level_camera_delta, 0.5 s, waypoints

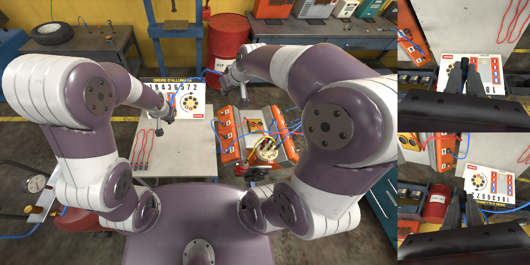R 110 408 463, -10 87 48, -92 10 -37, 15. L -137 546 424, 5 92 38, -98 -2 19, 15. Base. Head 0 57. Camera 1748, 0 84 54, 100 0 0

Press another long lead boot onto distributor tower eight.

R535571492475530505485 L491447531491490499485
